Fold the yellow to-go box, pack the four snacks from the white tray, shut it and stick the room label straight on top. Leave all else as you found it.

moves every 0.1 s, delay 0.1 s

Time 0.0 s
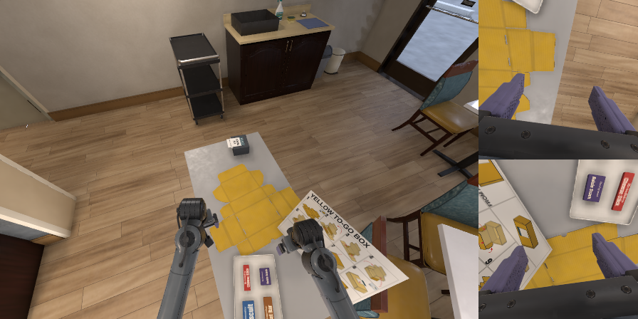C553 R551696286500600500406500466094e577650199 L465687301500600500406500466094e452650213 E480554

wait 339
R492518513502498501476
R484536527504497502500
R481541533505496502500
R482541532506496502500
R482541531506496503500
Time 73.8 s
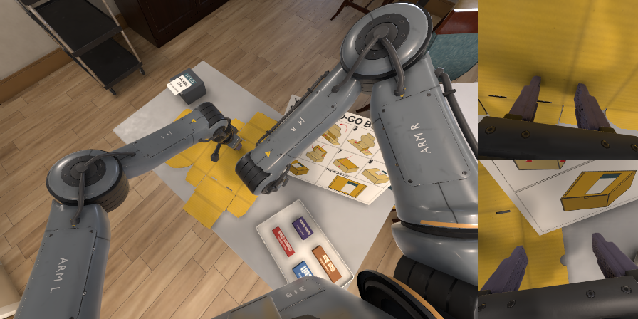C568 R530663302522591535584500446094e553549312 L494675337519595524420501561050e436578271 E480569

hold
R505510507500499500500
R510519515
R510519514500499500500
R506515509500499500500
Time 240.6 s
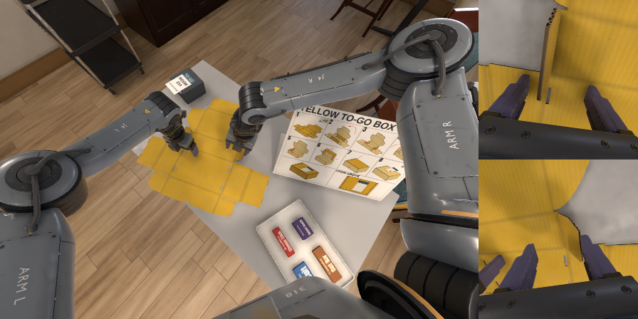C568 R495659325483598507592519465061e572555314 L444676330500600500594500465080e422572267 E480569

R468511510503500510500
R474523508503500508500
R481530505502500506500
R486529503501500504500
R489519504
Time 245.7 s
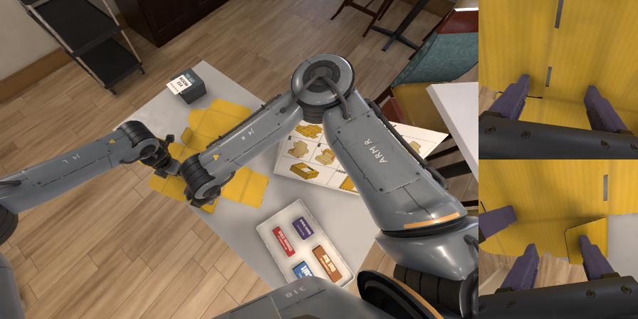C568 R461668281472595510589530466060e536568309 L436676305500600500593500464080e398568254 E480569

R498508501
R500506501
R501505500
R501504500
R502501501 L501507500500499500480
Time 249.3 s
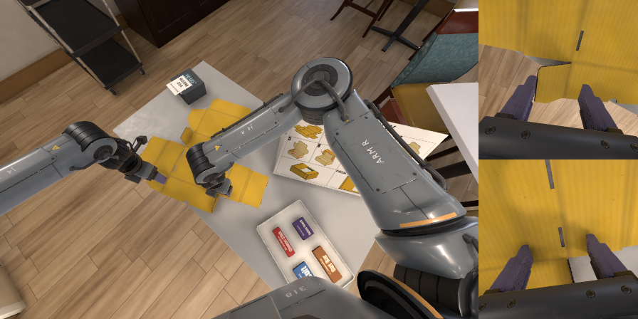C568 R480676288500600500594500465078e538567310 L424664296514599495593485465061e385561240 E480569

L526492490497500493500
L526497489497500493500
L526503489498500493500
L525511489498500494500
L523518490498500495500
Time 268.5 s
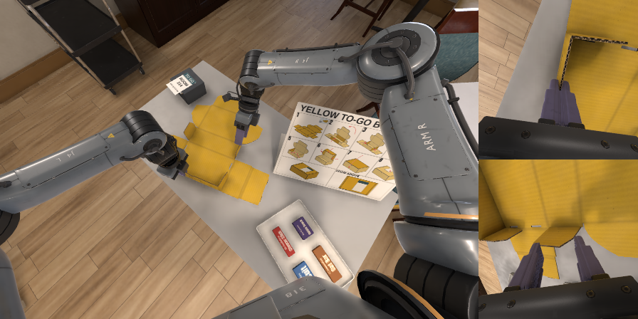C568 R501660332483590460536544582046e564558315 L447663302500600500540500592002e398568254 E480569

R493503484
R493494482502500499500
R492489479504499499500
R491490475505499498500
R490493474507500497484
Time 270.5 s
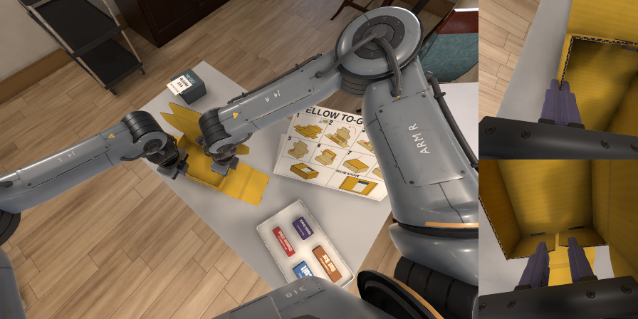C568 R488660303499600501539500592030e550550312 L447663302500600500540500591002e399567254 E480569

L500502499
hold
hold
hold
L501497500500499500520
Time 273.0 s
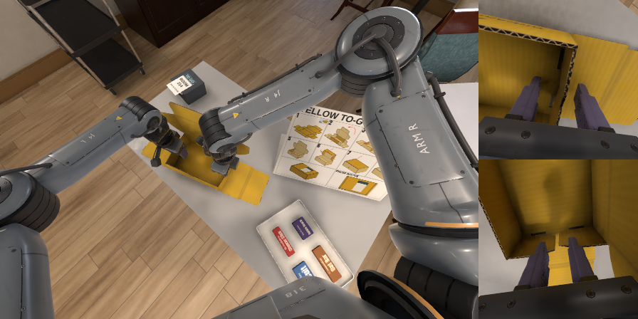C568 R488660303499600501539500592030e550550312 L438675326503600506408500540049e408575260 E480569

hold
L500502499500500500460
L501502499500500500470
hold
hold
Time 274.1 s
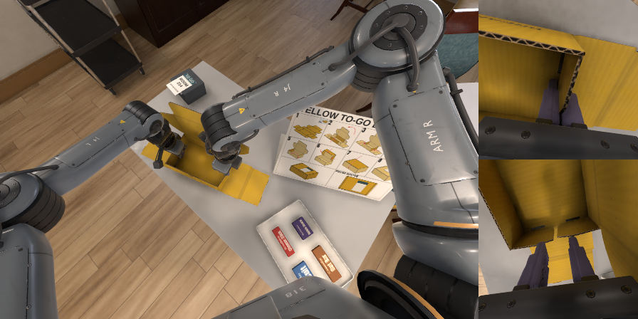C568 R491652302499600502555498583040e555546312 L438676326503600507408500540006e408576260 E480569

R513498492503534501500 L500502498500499500500
R514501491503535501500 L500502497500498500500
R515501491503535501500e506502501 L499502494500496500500
R515500491503535501500 L498502492500495500500
R515501491503535501500 L497502492500495500500
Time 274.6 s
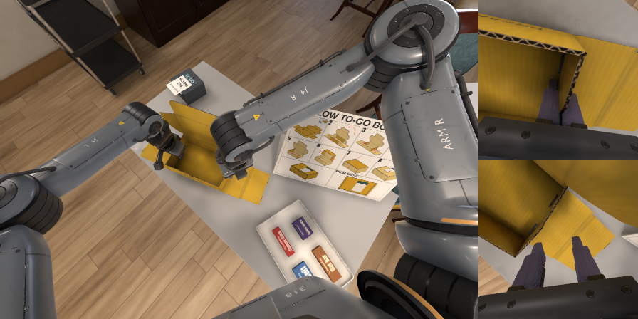C568 R499652298500600509595497532040e560548313 L437676324503600507406500535006e406576259 E480569

R515502491503535501500 L498502492500496500500
R515502491503535501500 L499502492
R515503491503533501500e498496499 L499502492499499500500
R521505489503528501500e500489498 L498502493499499500500
R529509487503522500500e505496500 L498502494
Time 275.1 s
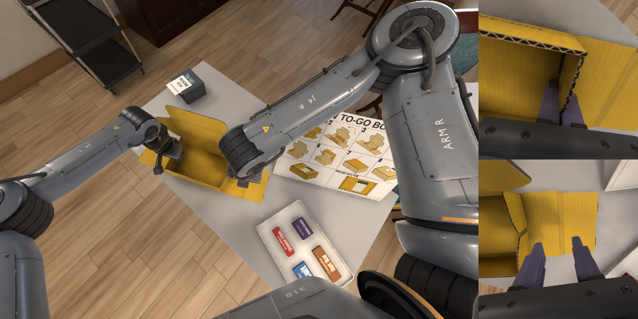C568 R510654292505599513594500467040e561548313 L436676320502600507405500531006e403576257 E480569

R539517484502512499500e513508503
R547523482502502499500
R551526481503498499500 L500504499500501500500
R548525482503498499500 L501506499500503500500
R529516489e516520502 L501508498500504500500
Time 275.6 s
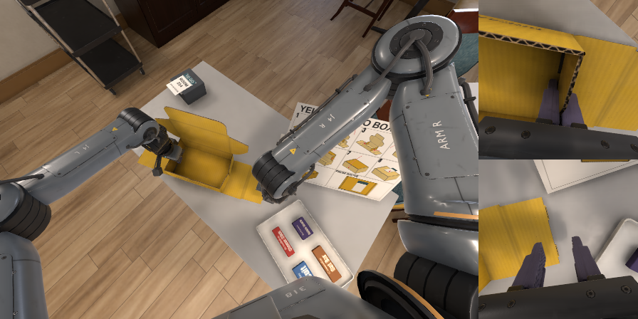C568 R532665283507598518593500462040e570556315 L436676320502600507406500533006e402576256 E480569

R511505496e509510501 L501510498500504500500
L501510498499503500500
hold
hold
hold
R501508506500498500500
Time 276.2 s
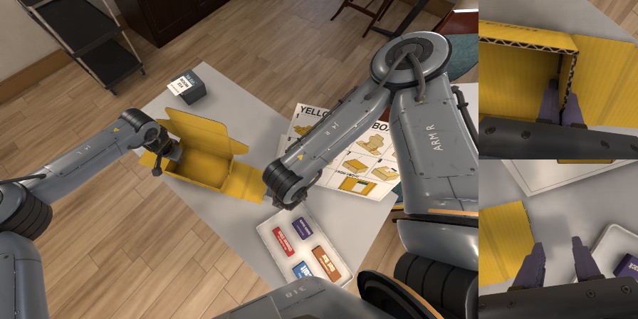C568 R535667282507598518593500463040e573560315 L436677320503600507407500536006e403577256 E480569

R502516513500497500500
R502518515500497500500
R502517513500497500500
R501514508500498500500
R500510502e505513500 L502510498
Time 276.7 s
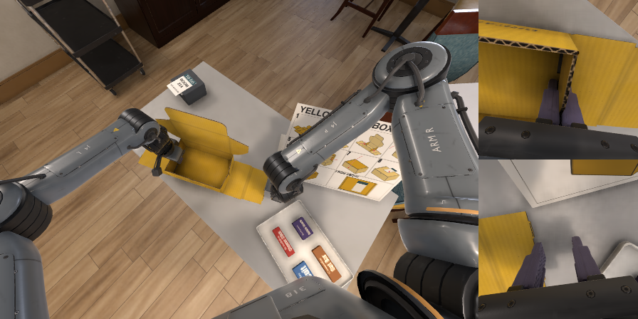C568 R535675289507598518594500467040e578565315 L436677320503600507407500537006e403577256 E480569

R498505500e504513499
R497502500e501509499 L503510498
R495501502e498505500
R494500502e495501501
R493500502 L504510497
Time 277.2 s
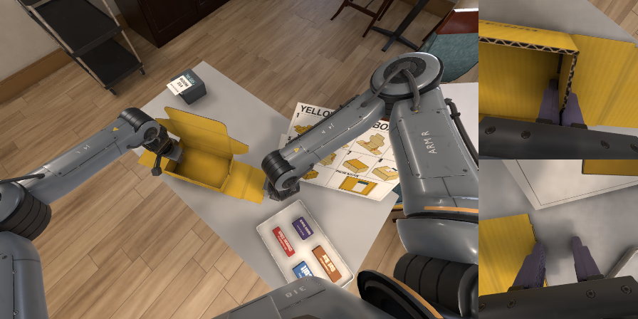C568 R533676290507598518595499468038e578568315 L436676320502600507407500536006e403576256 E480569

R492500503 Le503503501
R492499502
R493497502
R492491503
R490485503
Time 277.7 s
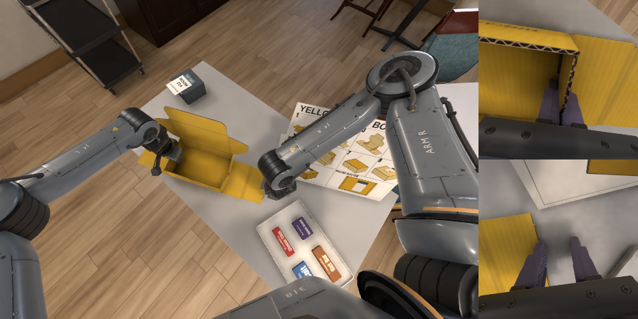C568 R533675290508598517595498468036e576567315 L436676320502600507407500536006e403576257 E480569

R487481504502500505500
R483480505503500508500
R478480507504500511500
R474482509504501513500
R474491509505501510500 L504510497
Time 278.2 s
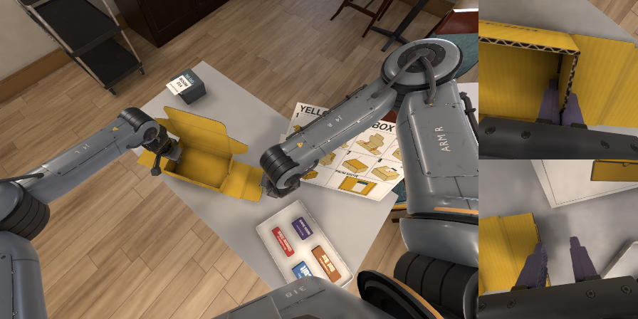C568 R526665292498598521594509468040e581561314 L436676320502600507407499537006e403576257 E480569

R479499507506501508500
R480506506509500513500
R486510506511501518500
R497515504510502514500
R504517502510503506500e504522498
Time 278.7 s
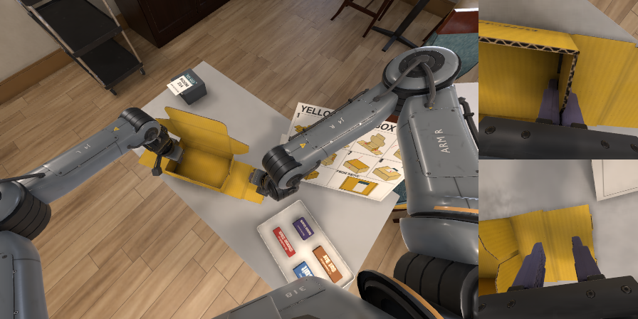C568 R515667297476590536588536470040e586570313 L436676320502600507407500537006e403576257 E480569

R503506502510504501500e475510504
R499491504510504500500e454498506
R492482506507503501500e460490504
R487480506
R484482506501500502500
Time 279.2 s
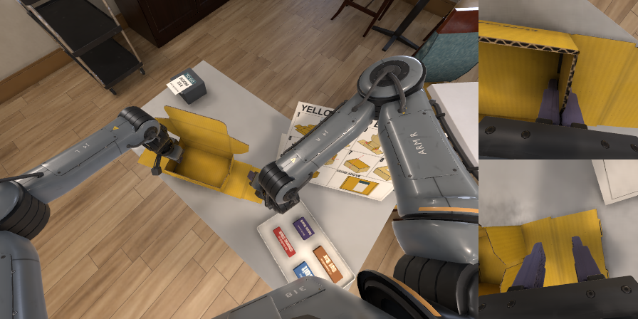C568 R513665299475583550585543471040e571569315 L436676320502600506407500537006e403576257 E480569

R481486506501500504500
R480488507
R478491507
R477494507500500498500e473486499
R478496507499500495500e469482497
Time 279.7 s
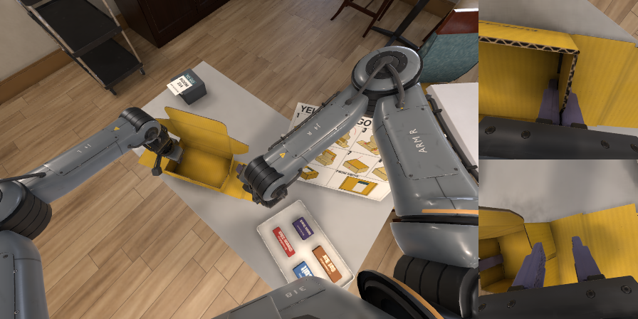C568 R501658303473581551584546471040e563564315 L436676320502600506407500537006e403576257 E480569

R478497506498500492500e462477494
R479496506498501490500e457472490
R483497505498501490500e461475488
R488501503498500490500e471487490
R494505502497500487500e473494490
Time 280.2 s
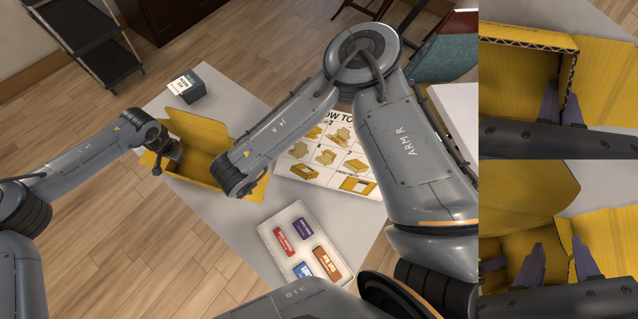C568 R490656307486586549590532469040e543553310 L437676320502600506407500537006e403576257 E480569

R497505500496501485500e468490486
R499503499498500490500e477491489
hold
hold
hold
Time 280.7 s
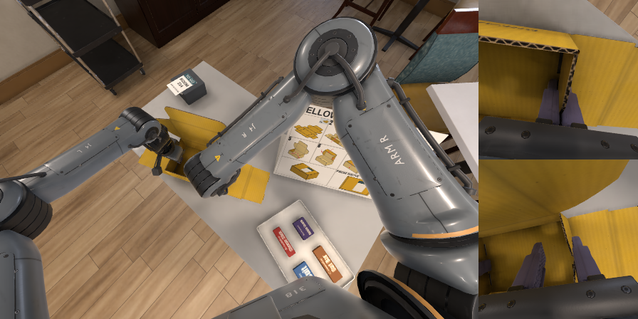C568 R488658307501589546594516468040e534550306 L436676320502600506407500537006e403576257 E480569

hold
hold
R502502499
hold
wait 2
R512484493496500499500e512484501
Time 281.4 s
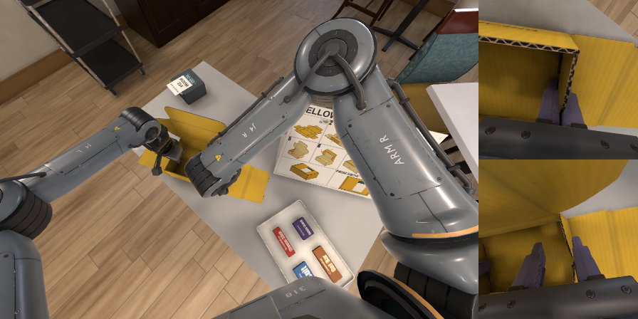C568 R488658308501589546594516468040e534550307 L436676320502600506407500537006e404576257 E480569

R524470486492500498500e523463499
R538477478488499497500e534467502
R548494470485499496500e542485508
R554505469484499496500e550504513
R555511472486499497500e552514513
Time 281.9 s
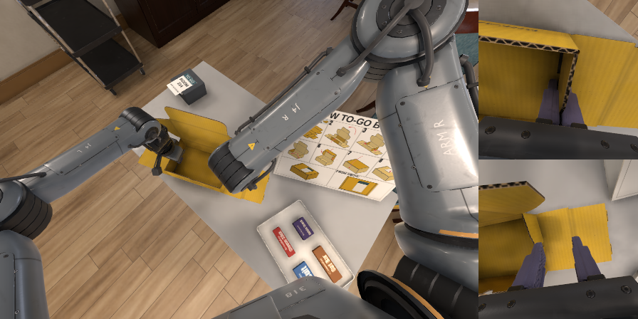C568 R508650296505597526594504467040e554539310 L437676320502600506407500537006e403576257 E480569

R554520479491500498500
R551528487
R549533491
R545531493e540536504
R529519495e528527501
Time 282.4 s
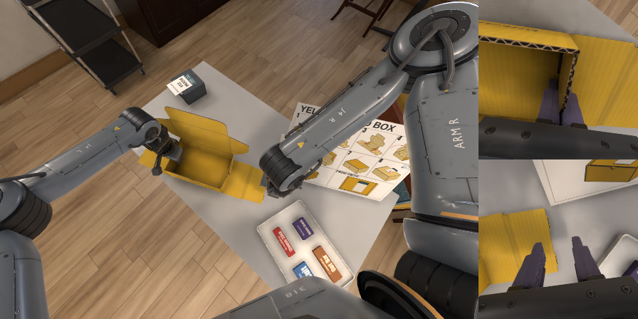C568 R536666288506598518594500467040e577554314 L436676320502600506407500537006e403576257 E480569

Re511509500
hold
R501500499
R501503499
R498516501e497518502
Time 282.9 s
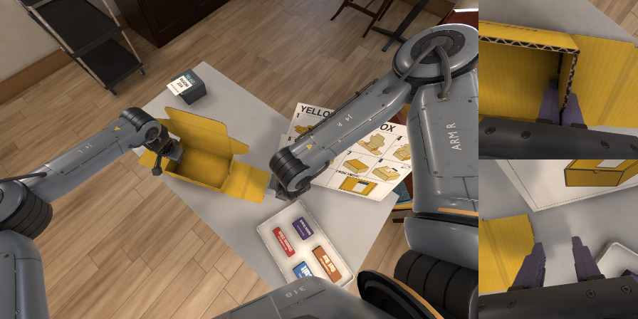C568 R537667288506598518595500467040e580557314 L437676320502600506407500537006e404576257 E480569

R496528502e499532503
R497525501500499500500e501528501
R500514500e500514500
R498506500e498506501
R496502500
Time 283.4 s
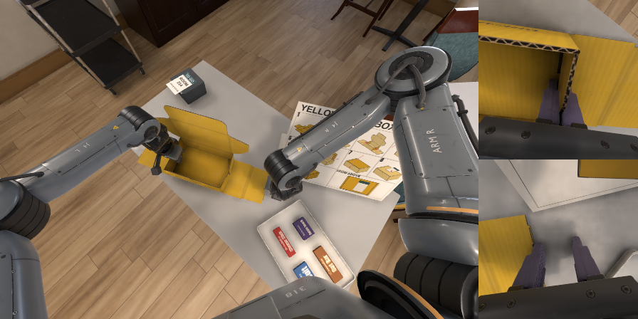C568 R535676289506598518595500468039e579567314 L436675320502600506407500537006e403575257 E480569

R493502501
R491501502
R491501502
R491501502
R491500503
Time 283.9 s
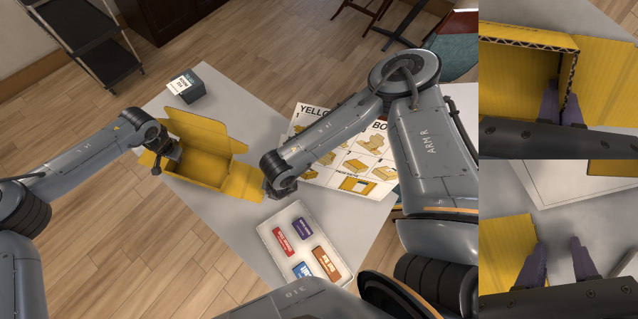C568 R533676290508598517595498468036e576567315 L436676320502600506407499537006e403575257 E480569

R491498502
R491492503
R489486503
R486482504502501505500
R483480505503501508500
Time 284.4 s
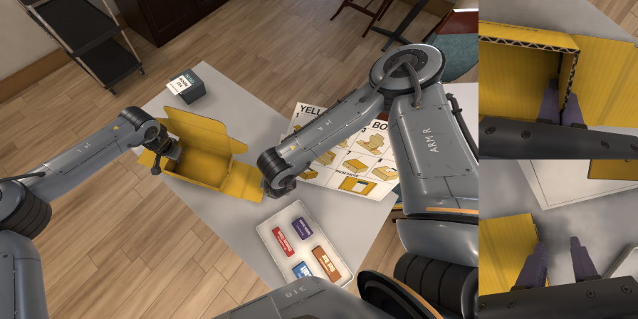C568 R532671290508598517595498468035e576564315 L436676320502600506407499537006e403575257 E480569

R479479506504500512500
R478482507504500512500
R482490506505500509500
R479499506506501508500
R480506506508501513500e504511501
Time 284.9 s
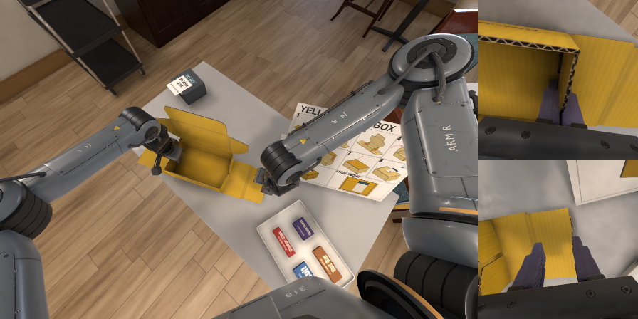C568 R520664295490596526593518468040e579561314 L436676320502600506407500537006e404576257 E480569

R486510505511501518500
R497515504511502513500
R504518501510503506500e500519500
R503507502510504501500e474510504
R499491504510504500500e459502505
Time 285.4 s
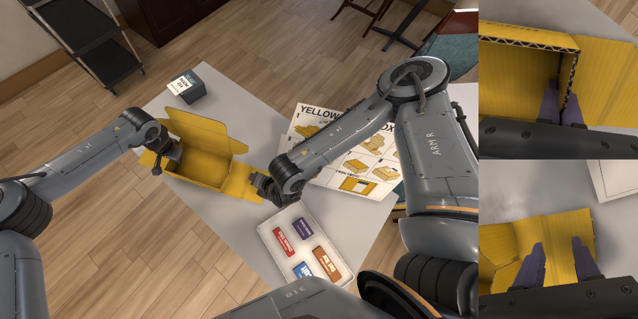C568 R516670298475586545587540470040e580571314 L436676320502600506407500537006e404576257 E480569

R491482505507503501500e464496503
R487480505503501501500e478490502
R484482506501500502500e490489500
R481485506501500504500e494491500
R479488506e490492500
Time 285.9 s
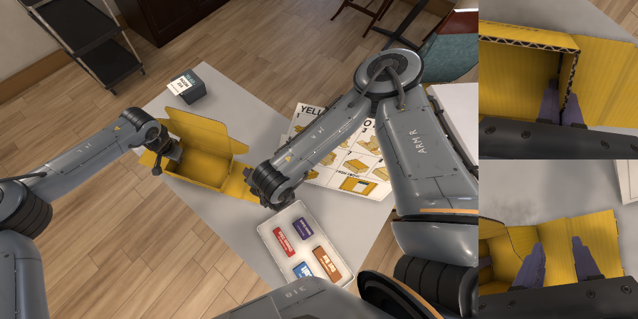C568 R508661301473581551584546471040e569566315 L436676320502600506407500537006e404576257 E480569

R478492507500500500500e484492499
R477495507499500498500
R478497506499500496500
R478496506499501493500e463482495
R479496506498501490500e454469490
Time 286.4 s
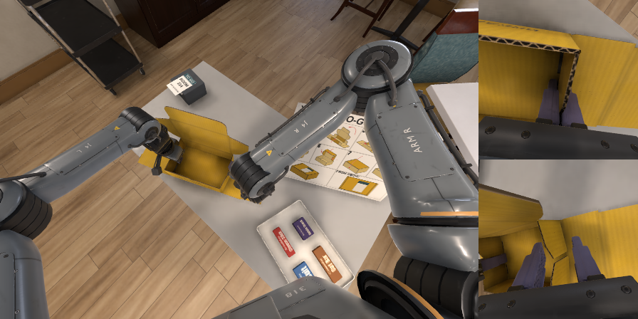C568 R495658305478583551586541471040e556561314 L436676320502600506407500537006e404576257 E480569

R482498505498500490500e459473488
R489501503498500489500e467481488
R494504502497501487500e471489489
R497506500496501485500e472495489
R500504498497500490500e482494492
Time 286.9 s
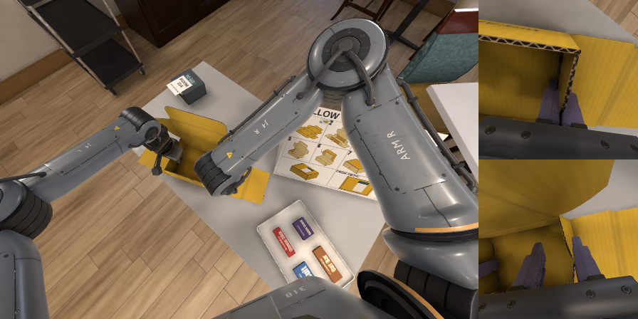C568 R488658308500589546593517468040e537552308 L436676320502600506407500537006e404576257 E480569

hold
R502501499
hold
R503498498
R512484493497500499500e509480499
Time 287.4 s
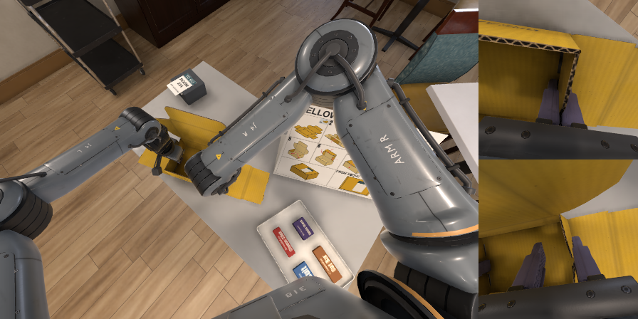C568 R489657307501589545594515468040e535550307 L437676320502600506407500537006e404576257 E480569

R523471486493500498500e520464498
R537479478488499497500e535472504
R549494471485499496500e545489510
R554505469484499496500
R554511472485499497500e552513512
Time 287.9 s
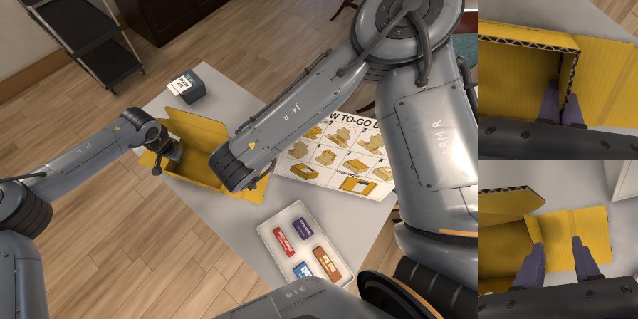C568 R511651295505597523595503468040e554540310 L436676320502600506407500537006e404576257 E480569

R553520479491499498500e547520511
R551528486e537524508
R549533490
R546532493e537532503
R529520495
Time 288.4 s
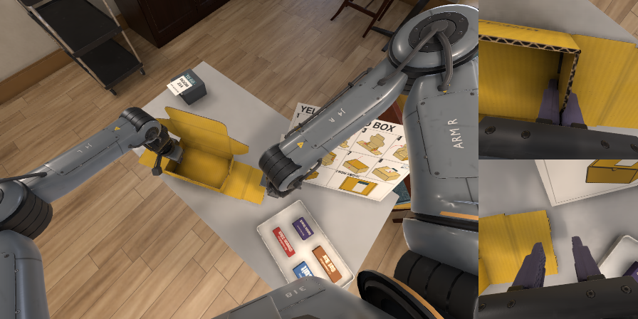C568 R535665289506598518595500468040e577554314 L436676320502600506407500537006e403576257 E480569

R510506497
hold
hold
R502500499
hold
R500509499e499512501
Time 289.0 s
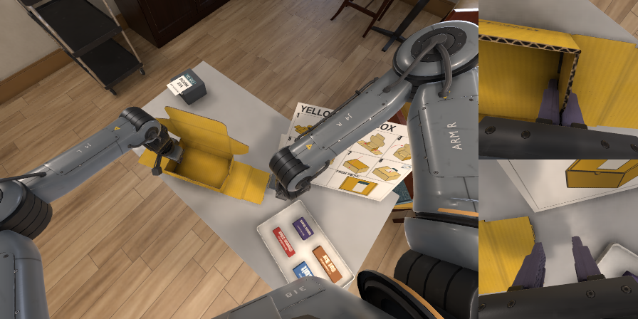C568 R537667289506598519595500468040e579555314 L437676320502600506407500537006e403576257 E480569

R496524498500501500500e498531503
R495528498e496532503
R498519498
R499510499
R497503501
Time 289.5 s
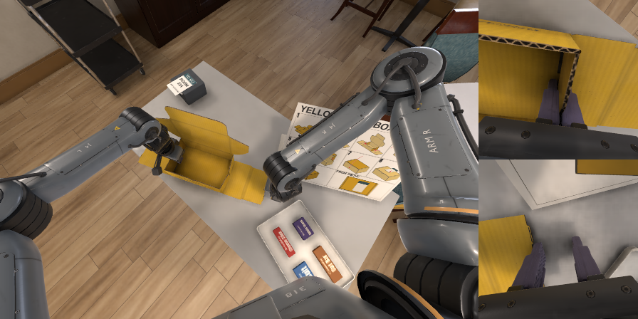C568 R535676289506598518594500467040e578567315 L436676320502600506407500537006e403576257 E480569

R494502502
R491502502500500500500
R491501502
R489501503
R489501503
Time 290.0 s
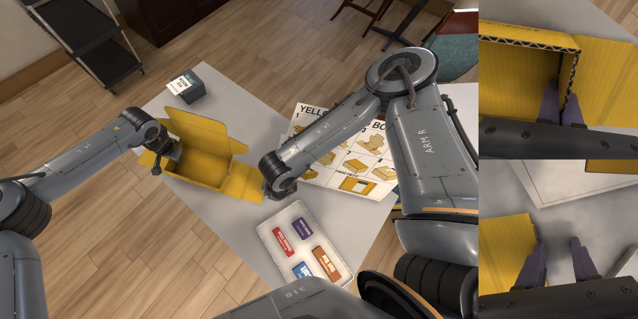C568 R533676289508598517595498468035e574566315 L436676320502600506407499537006e403576257 E480569

R489499503
R489495503
R489489503
R487485503501500505500
R485482504502500507500
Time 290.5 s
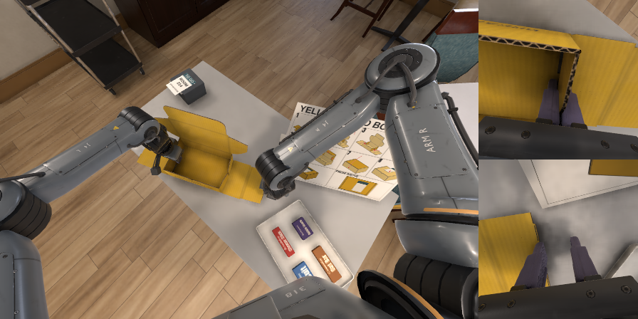C568 R531672290508598517595498468036e574564315 L436676320502600506407499537006e403576257 E480569

R482480505504501510500
R478479506504501512500
R474485508505501512500
R471495509506501510500
R475505508508501511500e495509501
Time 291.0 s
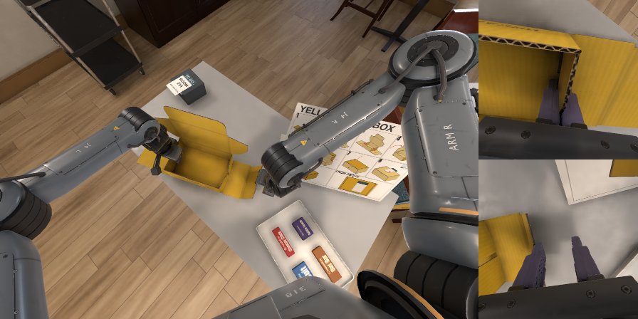C568 R521664293492597525593516467039e578560314 L436676320502600506407499537006e404576257 E480569

R481508507510501517500e515517500
R491513505511501516500e520520499
R501518503510502509500e507519499
R503513502510504503500e485518502
R501500503510505500500e463510504
